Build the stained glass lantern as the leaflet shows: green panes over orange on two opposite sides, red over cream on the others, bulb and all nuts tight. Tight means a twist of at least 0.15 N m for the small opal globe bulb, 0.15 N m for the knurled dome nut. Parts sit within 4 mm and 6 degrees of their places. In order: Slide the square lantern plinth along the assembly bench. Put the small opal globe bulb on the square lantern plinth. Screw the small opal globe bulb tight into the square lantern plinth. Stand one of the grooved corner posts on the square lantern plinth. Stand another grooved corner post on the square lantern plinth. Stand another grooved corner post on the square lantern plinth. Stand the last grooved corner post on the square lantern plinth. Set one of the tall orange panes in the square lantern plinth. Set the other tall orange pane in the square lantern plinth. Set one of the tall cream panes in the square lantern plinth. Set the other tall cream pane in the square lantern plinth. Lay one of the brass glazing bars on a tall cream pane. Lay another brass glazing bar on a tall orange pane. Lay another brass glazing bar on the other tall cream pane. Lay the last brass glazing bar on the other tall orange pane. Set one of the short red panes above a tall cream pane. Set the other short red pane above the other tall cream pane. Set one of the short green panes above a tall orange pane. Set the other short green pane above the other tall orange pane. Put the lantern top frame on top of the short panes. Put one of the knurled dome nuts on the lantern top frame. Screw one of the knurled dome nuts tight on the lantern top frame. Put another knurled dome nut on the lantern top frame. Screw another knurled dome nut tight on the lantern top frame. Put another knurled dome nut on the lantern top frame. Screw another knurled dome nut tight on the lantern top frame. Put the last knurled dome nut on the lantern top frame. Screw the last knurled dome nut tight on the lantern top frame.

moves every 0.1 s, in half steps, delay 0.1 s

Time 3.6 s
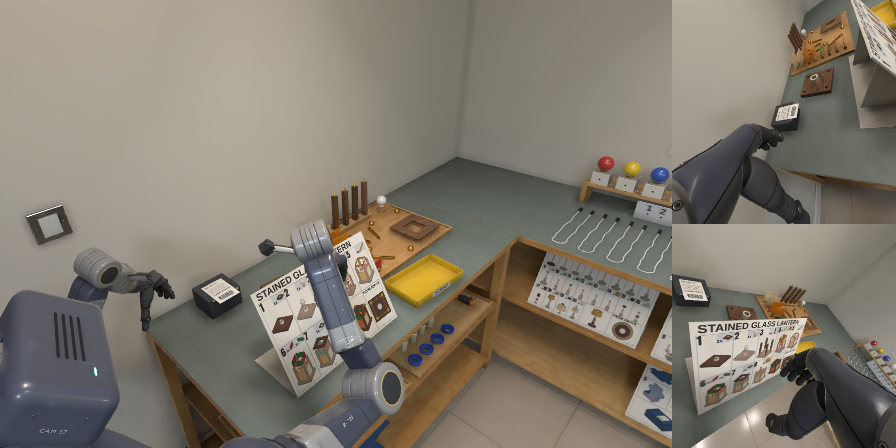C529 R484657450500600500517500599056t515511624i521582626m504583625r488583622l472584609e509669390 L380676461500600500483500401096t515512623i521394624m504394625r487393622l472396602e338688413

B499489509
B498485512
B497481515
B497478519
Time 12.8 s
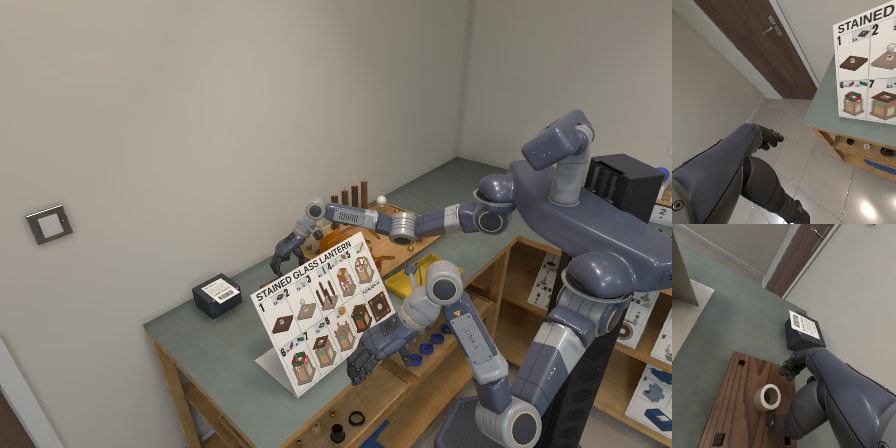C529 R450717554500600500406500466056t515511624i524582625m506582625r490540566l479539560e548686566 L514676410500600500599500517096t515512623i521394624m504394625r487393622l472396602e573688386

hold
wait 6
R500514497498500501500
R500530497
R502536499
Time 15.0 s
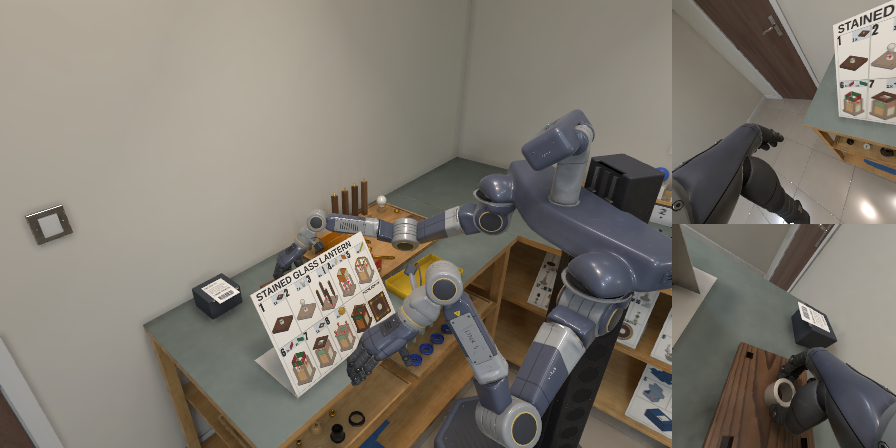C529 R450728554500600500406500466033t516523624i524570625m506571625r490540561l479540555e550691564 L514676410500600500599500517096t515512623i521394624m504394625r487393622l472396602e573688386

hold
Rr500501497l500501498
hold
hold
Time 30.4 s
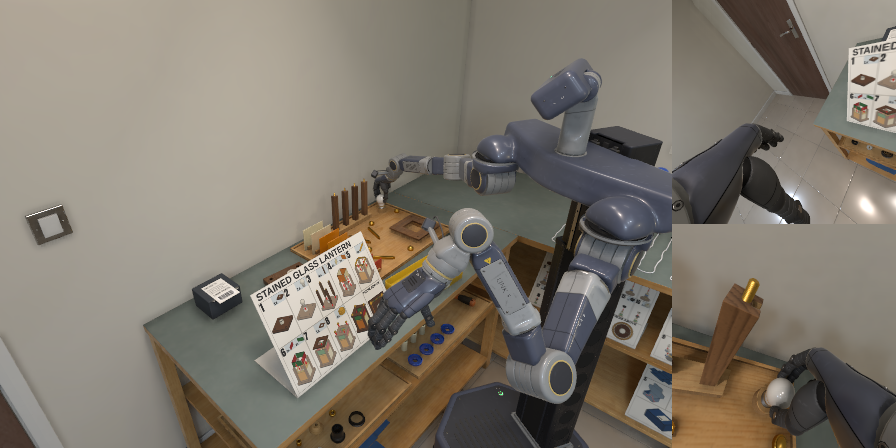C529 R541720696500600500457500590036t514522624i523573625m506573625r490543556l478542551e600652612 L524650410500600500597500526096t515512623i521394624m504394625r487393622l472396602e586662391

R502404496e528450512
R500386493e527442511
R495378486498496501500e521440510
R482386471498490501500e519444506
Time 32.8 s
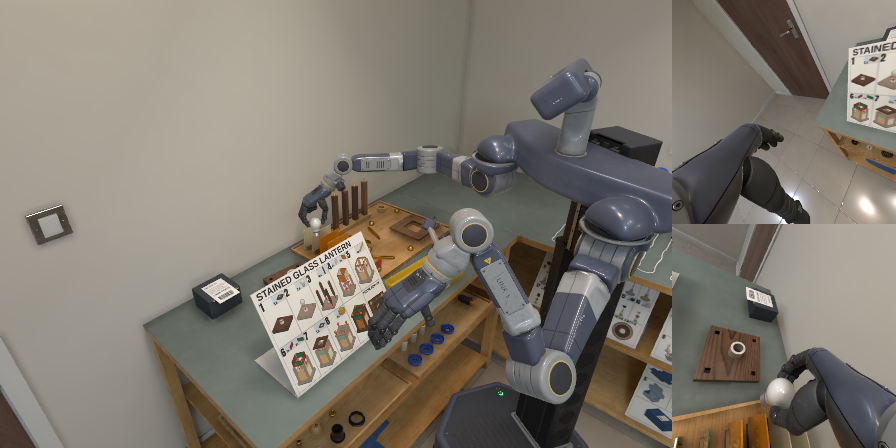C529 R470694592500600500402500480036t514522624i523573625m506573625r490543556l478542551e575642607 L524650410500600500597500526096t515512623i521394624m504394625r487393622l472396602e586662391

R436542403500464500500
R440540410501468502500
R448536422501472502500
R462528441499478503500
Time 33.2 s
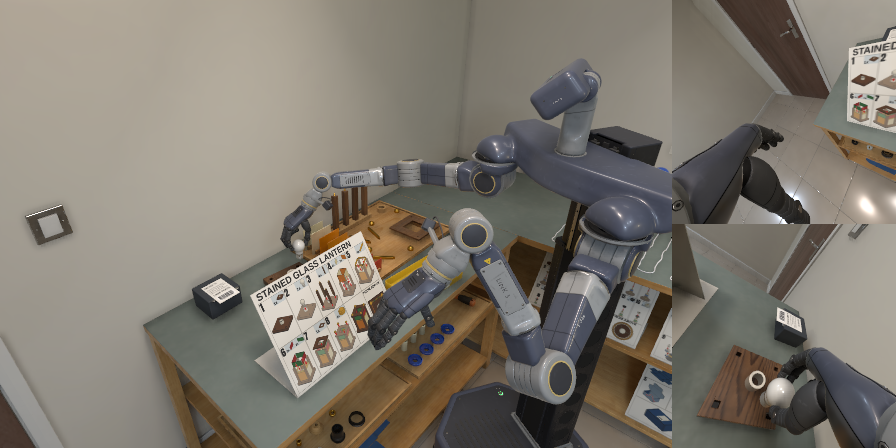C529 R456704571501600500410501456036t515522624i523573625m506573625r490543556l478542551e557648594 L524650410500600500597500526096t515512623i521394624m504394625r487393622l472396602e586662391

R477518460499484503500
R491508480
hold
hold
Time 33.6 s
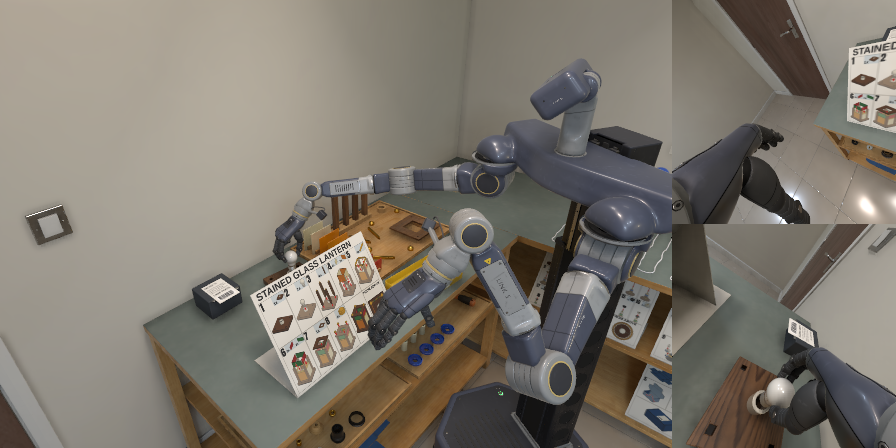C529 R451708564500600500415500447036t515522624i523573625m506573625r490543556l478542551e549650584 L524650409500600500597500526096t515512623i521394624m504394625r487393622l472396602e586662391

R503498501500500500500
hold
hold
hold
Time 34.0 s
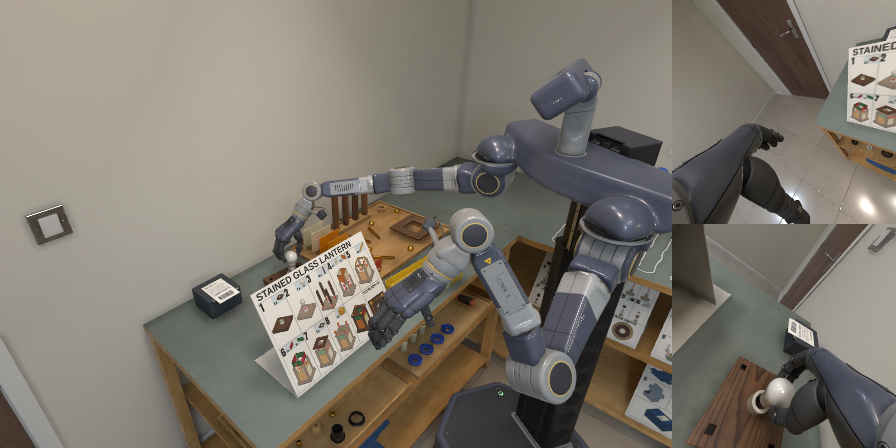C529 R451708564500600500415500447036t515522624i523573625m506573625r490543556l478542551e549650583 L524650410500600500597500526096t515512623i521394624m504394625r487393622l472396602e586662391

hold
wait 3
R504502499
R503506501
R503508501
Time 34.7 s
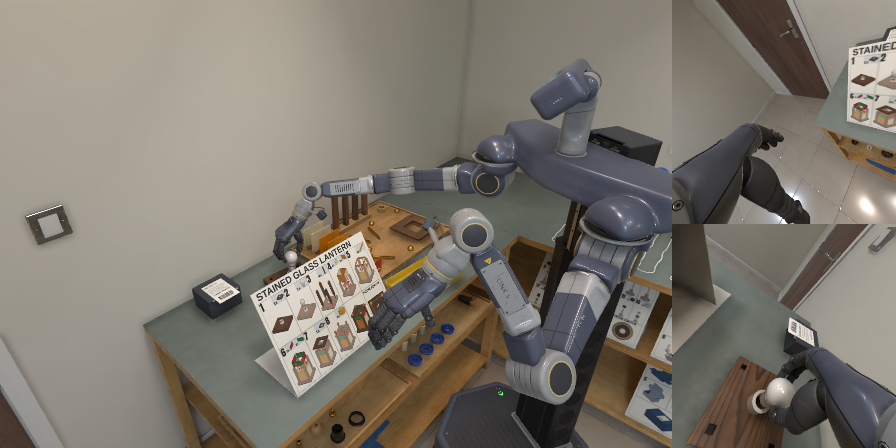C529 R451708564500600500415500447036t515522624i523573625m506573625r490543556l478542551e549650584 L524650410500600500597500526096t515512623i521394624m504394625r487393622l472396602e586662391

R503508498
R504508499
R503508501
R502508499t500513497i499492498
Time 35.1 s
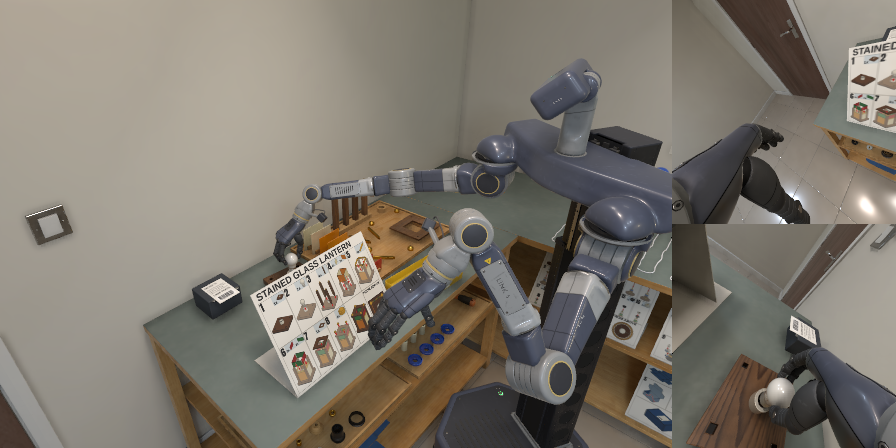C529 R451711564500600500415500447036t515522624i523573625m506573625r490543556l478542551e549652583 L524650410500600500597500526096t515512623i521394624m504394625r487393622l472396602e586662391

R503508498
R503508498
R502508499
R503508498e491496494
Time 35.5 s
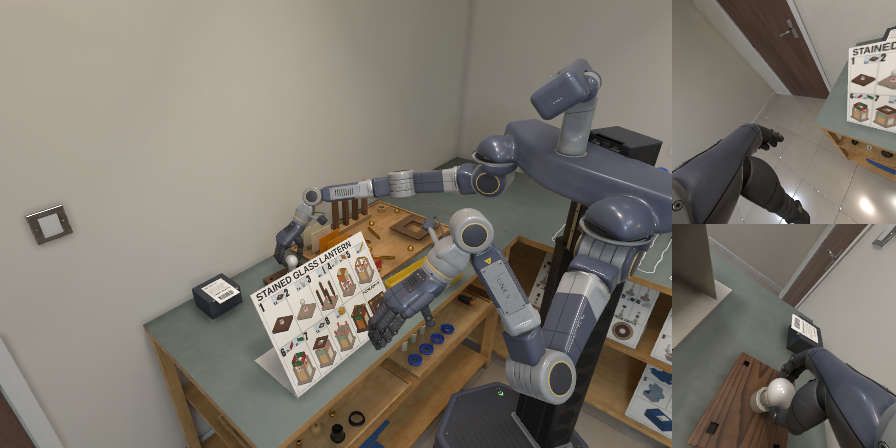C529 R451713564500600500415500447036t514522624i523573625m506573625r490543556l478542551e549653582 L524650410500600500597500526096t515512623i521394624m504394625r487393622l472396602e586662391

R504508499
R503506501
R503506498
R503504498
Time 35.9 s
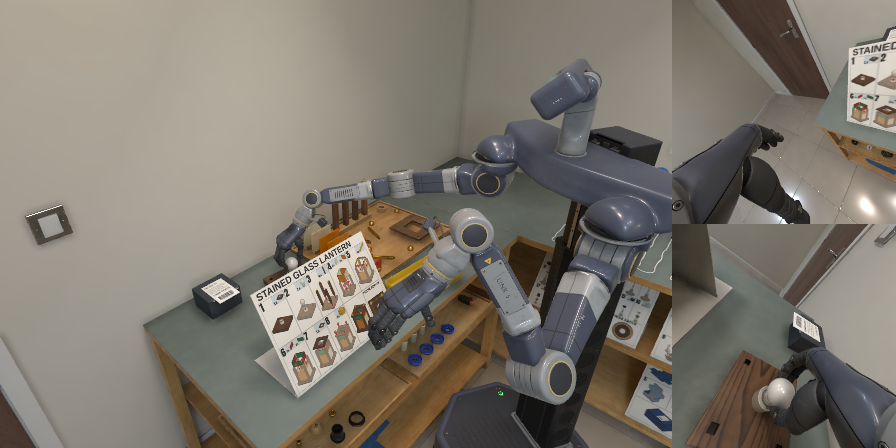C529 R451715564500600500415500447036t514522624i523573625m506573625r490543556l478542551e548653582 L524650410500600500597500526096t515512623i521394624m504394625r487393622l472396602e586662391

hold
hold
R503498501500504500500i499494499m501496499
R503498501500508500500t502512498
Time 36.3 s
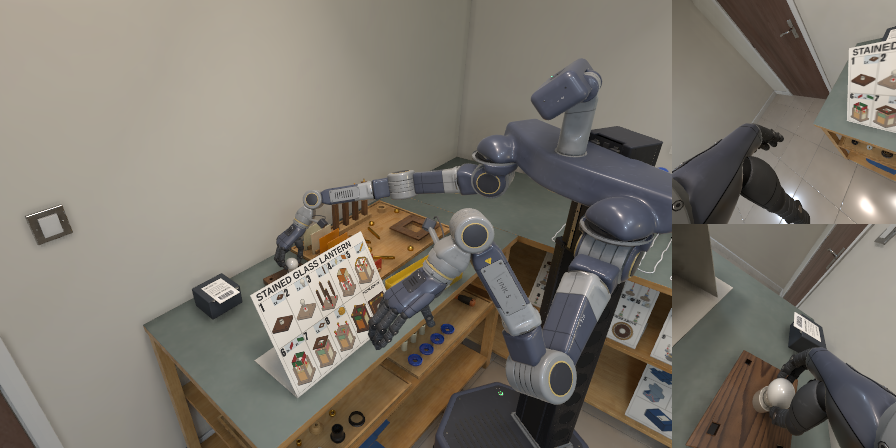C529 R451716564500600500415500447036t514521624i523572625m506572625r490543556l478542551e548653581 L524650409500600500597500526096t515512623i521394624m504394625r487393622l472396602e586662391

R502498499500514500500
R503498498502522499500m500496499
R503500498500532500500i499495499
R503500501500540500500
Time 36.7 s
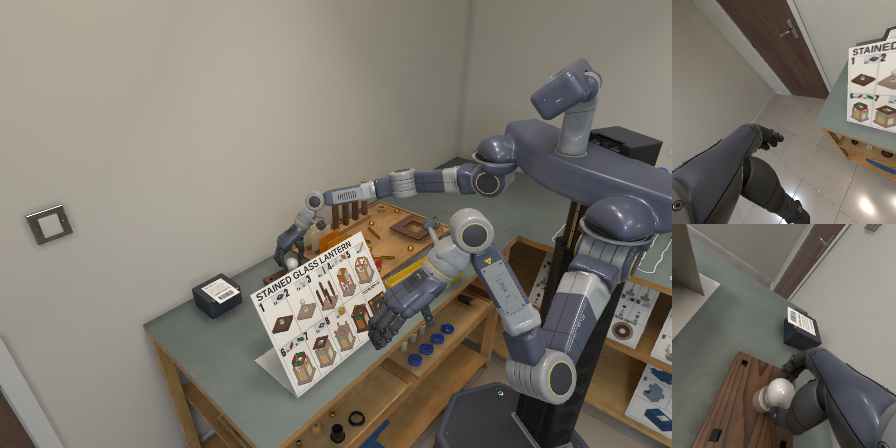C529 R451716564500600500410500457036t514521624i523573625m507572625r490543556l478542551e550653584 L524650410500600500597500526096t515512623i521394624m504394625r487393622l472396602e586662391

R503498501500548500500
R502498499500554500500
R502500499500558500500e487468499
R502498499500560500500
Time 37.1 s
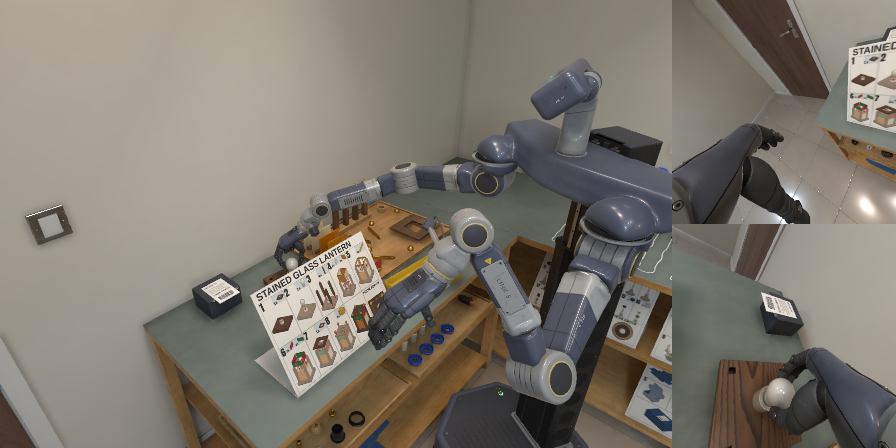C529 R451716564500600500400500496036t514521624i523573625m507573625r490543556l478542551e552650587 L524650409500600500597500526096t515512623i521394624m504394625r487393622l472396602e586662391

R502498499500560500500
R502500499500560500500
R503498501500562500500
R503498501500564500500e464492452
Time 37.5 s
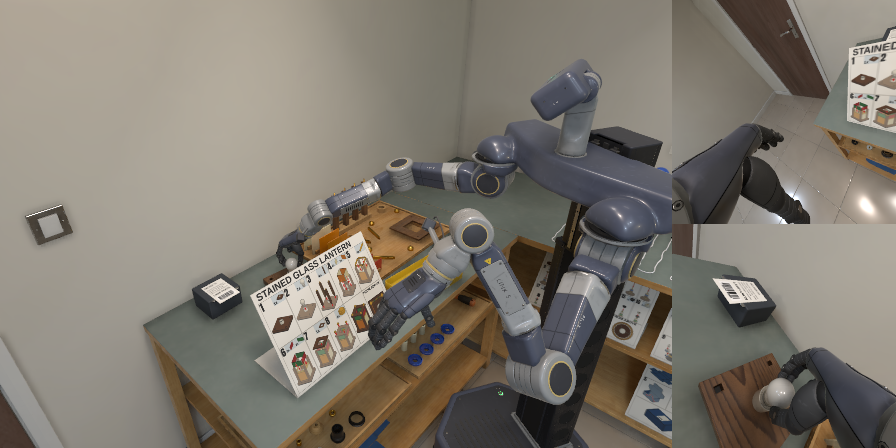C529 R451716564500600500408500540036t514521624i523573625m507573625r490543556l478542551e548645584 L524650409500600500597500526096t515512623i521394624m504394625r487393622l472396602e586662391

R501500502500568500500
R503500501500570500500
R503498501500562500500
R503500501500546500500
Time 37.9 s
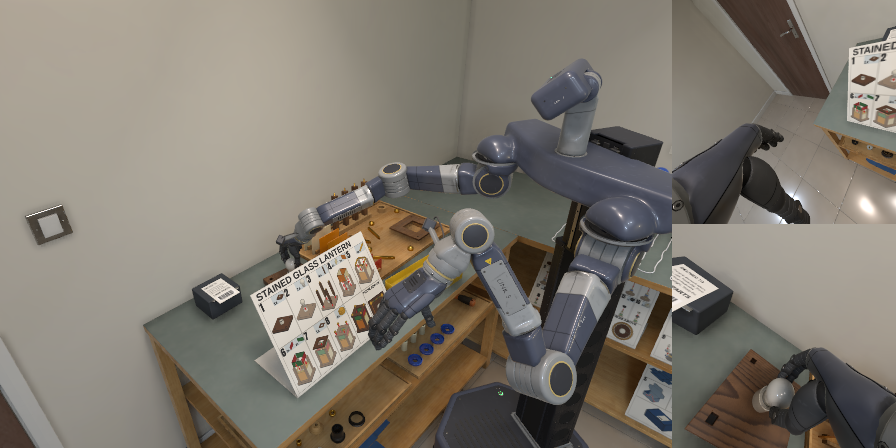C529 R451716564500600500439500579036t514521624i523573625m507572625r490543556l478542551e541645573 L525650409500600500597500526096t515512623i521394624m504394625r487393622l472396602e586662391

R503498501500530500500
R503498501500516500500t502511498m500497500
R503500501500506500500
hold
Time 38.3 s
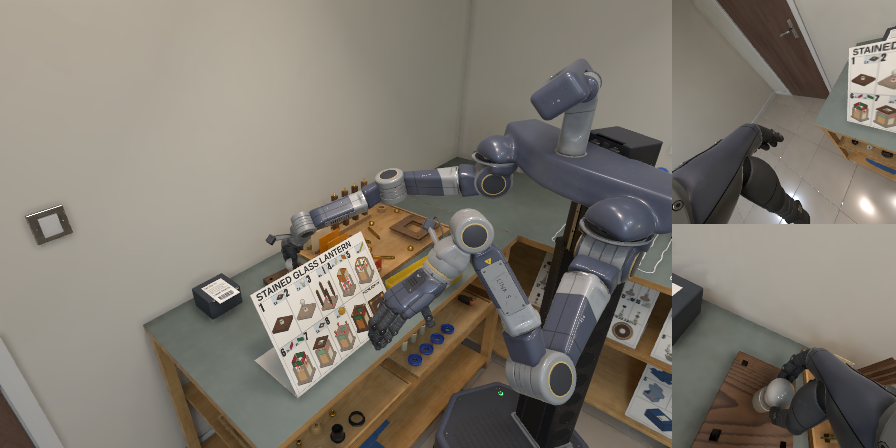C529 R451716564500600500456500590036t514521624i523573625m507573625r490543556l478542551e537646564 L524650409500600500597500526096t515512623i521394624m504394625r487393622l472396602e586662391

hold
R503498501500496500500t501506499i500498500m500498500
R504498502499492498500t499500500i500499500m500500499
R502500503499480498500t500498500i500501500m500501500e506494520
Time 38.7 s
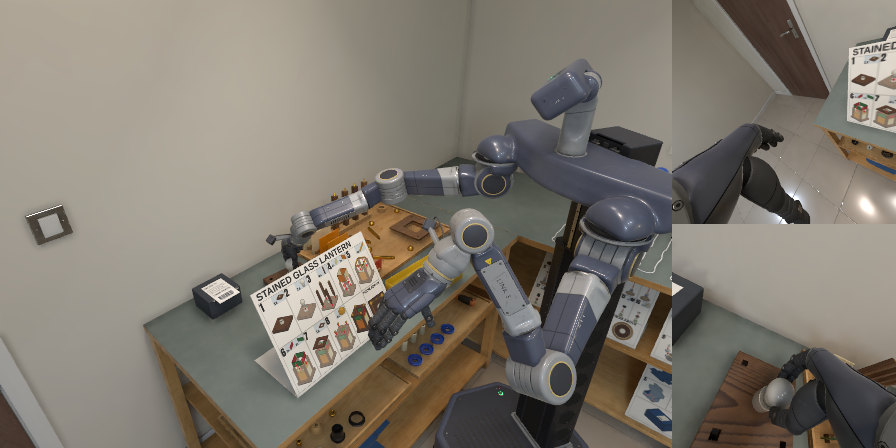C529 R451716564500600500454500589037t515521624i523573625m507573626r490543556l478542551e537646564 L524650409500600500597500526096t515512623i521394624m504394625r487393622l472396602e586662391

R503500501500466500500t499497500i500503500m500503500
R503498501500448500500t500497500i500504500m500505500
R503496501498432501500m500504500
R502496499498428501500t500498500i500501500m500503500r500499502l500499501e536500560
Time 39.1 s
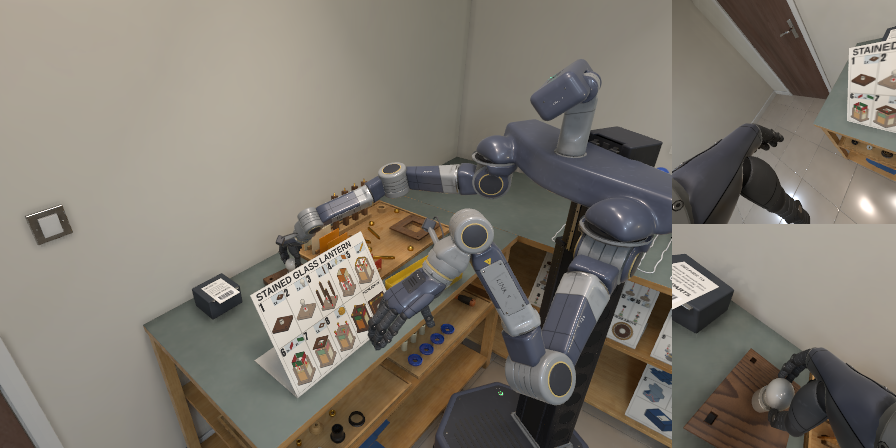C529 R451716565501600500429500571044t514517625i523576625m507576625r490543556l478542551e540644573 L524650409500600500597500526096t515512623i521394624m504394625r487393622l472396602e586662391

R503498498498430501500r500498504l500498504
R503498498498434501500r500499503l500499503
R502500499500436500500i500501500r500498506l501499505e525512526
R502498499500436500500t501500500r500499505l501499504
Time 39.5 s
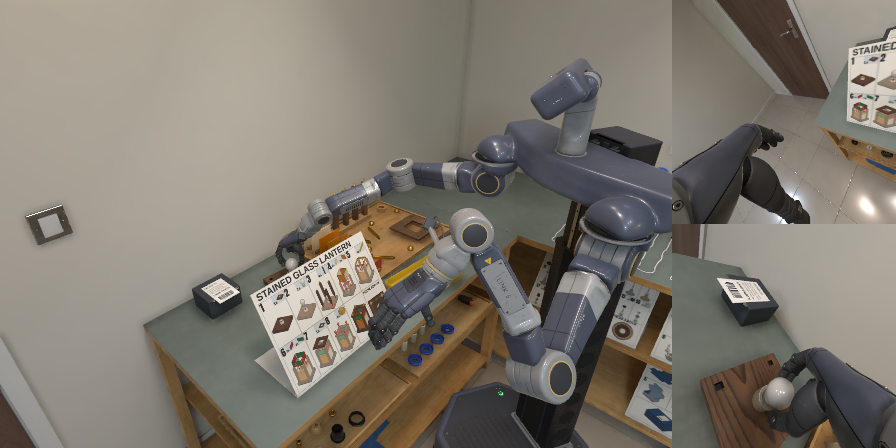C529 R451716564501600500403501525047t514516624i523577625m507578625r490542559l478540554e548646585 L524650410500600500597500526096t515512623i521394624m504394625r487393622l472396602e586662391

R502498499498438501500r500500504l501499504
R503498501499442503500r500500502
R503498501501448502500t500504500i501497500m499496500r500500502l500500502
R504498499500462500500t500505500i501496500m499495500
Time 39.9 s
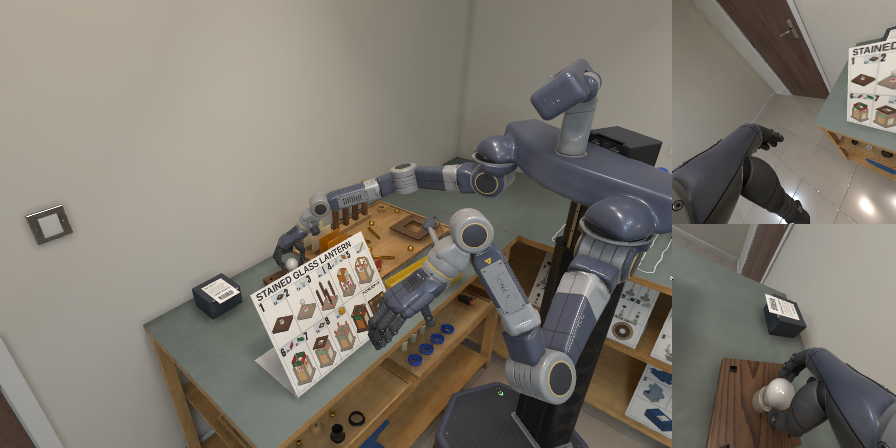C529 R451716565500600500402500481047t515516624i523578625m507578625r490541564l479539558e551650587 L524650410500600500597500526096t515512623i521394624m504394625r487393622l472396602e586662391

R503498498500478500500t500505500i500496500m500495500
Rt500505500i500496500m500495500
R503498498500502500500t500501500i500500501m500499500
R503498498500514500500t500505499i500499500m500498499l501500499e499490503
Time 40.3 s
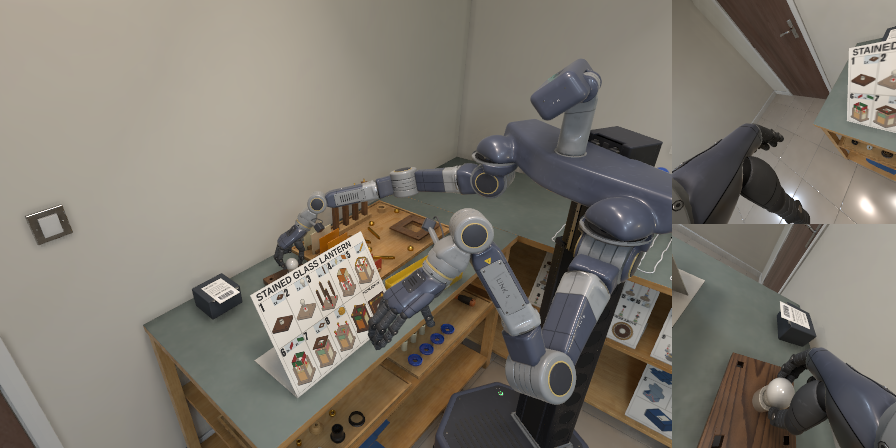C529 R451716565500600500405500467038t515520625i524573625m506573626r490541566l478539559e551653585 L524650410500600500597500526096t515512623i521394624m504394625r487393622l472396602e586662391

R503498501501526502500t501510498i499497499m500496498r500500497l501500497
R502498499500538500500t501512498i499495499m500495498
R502498499500550500500r500500497
R502498499500556500500t502511498i500495499m500494499r500500497l501500498e483470493
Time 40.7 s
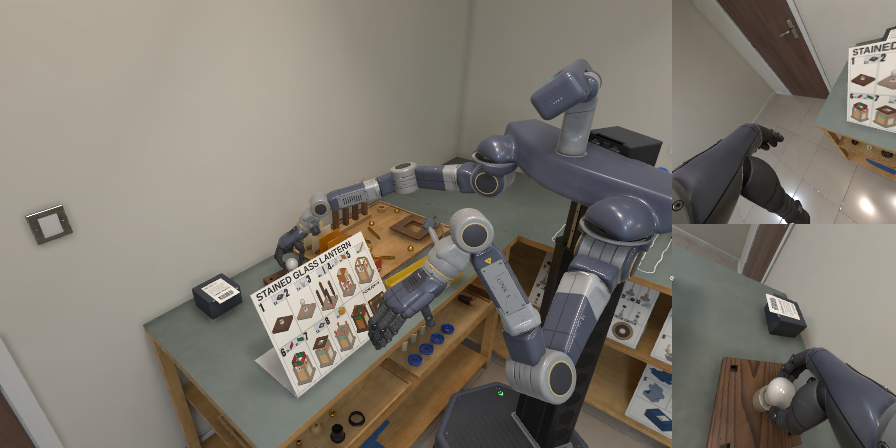C529 R451716565501600500401501490037t515521624i524573625m506573625r490541563l479539557e551650587 L524650410500600500597500526096t515512623i521394624m504394625r487393622l472396602e586662391

R502498499500556500500l501501498
R502498499500554500500r500500497l500501498
R502496499500554500500t502512498r500500497l500500498
R502496499500556500500
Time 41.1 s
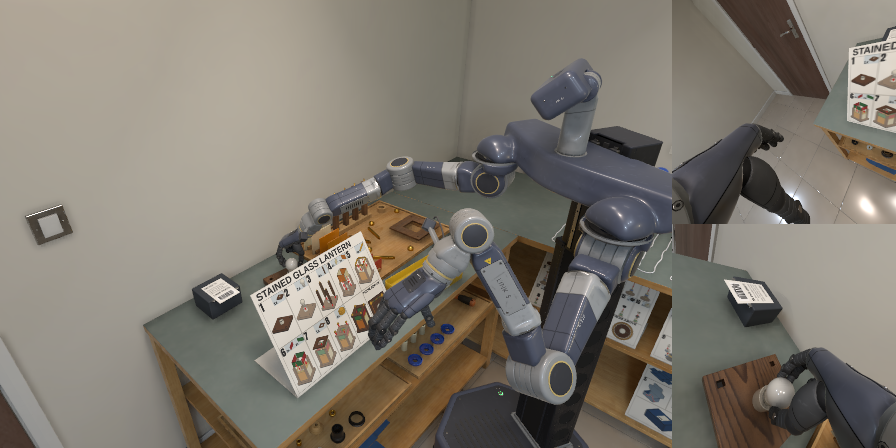C529 R451716565500600500405500531037t515521624i524573625m506572625r490541560l479540554e548645585 L524650409500600500597500526096t515512623i521394624m504394625r487393622l472396602e586662391

R502498499500558500500r500501497l500501498e467492455
R502498499500562500500
R503498501500566500500
R503498501500560500500r499501499l500501499
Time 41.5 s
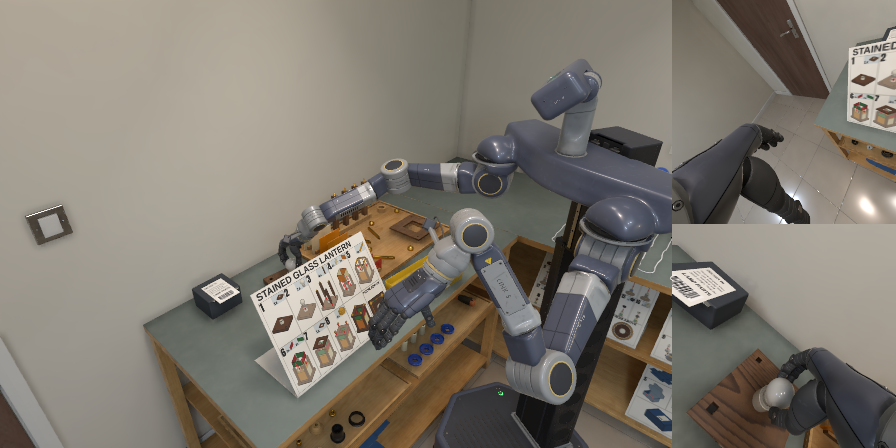C529 R451716565500600500428500569037t515520624i524572625m506572625r490541557l479541552e542643577 L525650409500600500597500526096t515512623i521394624m504394625r487393622l472396602e586662391

R503498501500548500500
R503498501500532500500
R503498501500518500500
R503498501500510500500
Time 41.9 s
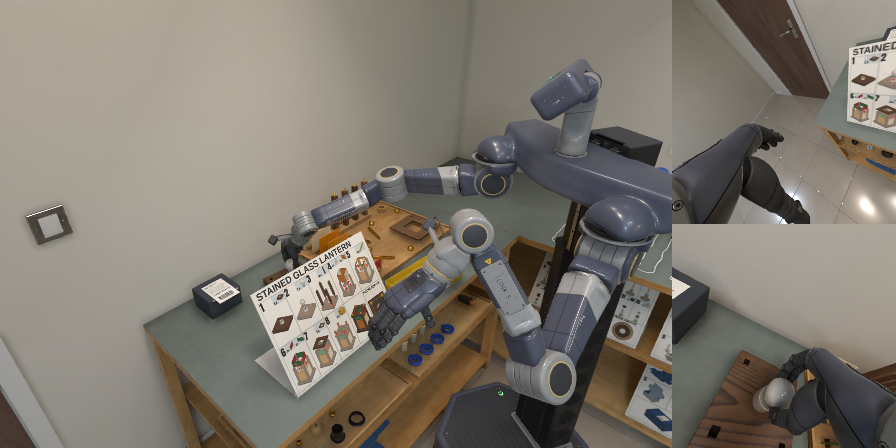C529 R451716564500600500451500587037t515520624i524572625m506572625r490542556l478542551e538645566 L524650409500600500597500526096t515512623i521394624m504394625r487393622l472396602e586662390

hold
hold
R501498502499496498500t502510499i499497500m500496499r500501499
R501498502499490498500t501504500i500499500m500498500r500501500
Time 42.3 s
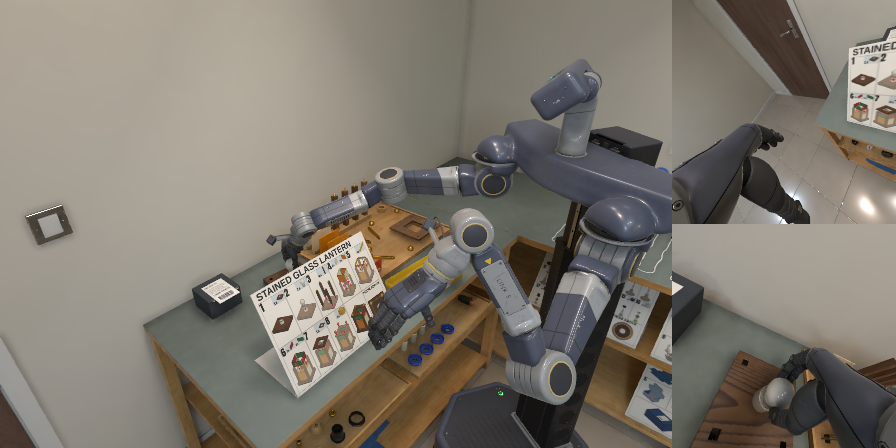C529 R451716564500600500455500589037t515520624i524572625m506572625r490542556l478542551e537645564 L524650409500600500597500526096t515512623i521394624m504394625r487393622l472396602e586662391

R502498503500480500500t500499500i500501500m500501500r500499500
R503498501500464500500t500498500i500502500m500502500r500499500e516490540
R503498501500438500500t499497500i500504500m500504500
R503500501497416499500t500497500m500504500
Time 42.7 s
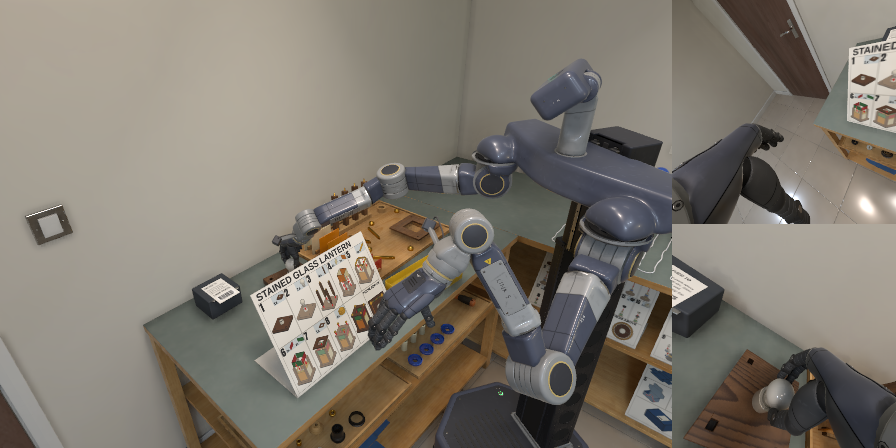C529 R451716564500600501436500577041t515518625i524574625m506573625r490542556l478542551e539644569 L524650409500600500597500526096t515512623i521394624m504394625r487393622l472396602e586662391

R506500501497412499500i500502500e542504568
R504498499498418501500i500501500m500502500r500500503l500499501
R503498498498426501500i500501500r500499504l500499503
R501498497498432501500m500501500r500501505l500499503e517514517
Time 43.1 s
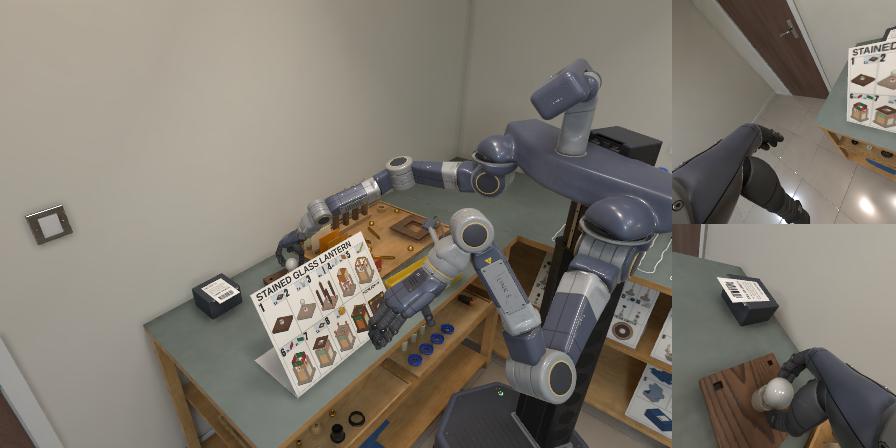C529 R451716565501600500403501524046t515515625i524577625m506577625r490541558l478541552e548644584 L525650410500600500597500526096t515512623i521394624m504394625r487393622l472396602e586662391

R502498499498438501500r500499505l501499506
R503496501498442501500r500499505
R504498499500452500500t500506500i500496501m500495500r500499505l501499504
R502498499501470502500r500500503
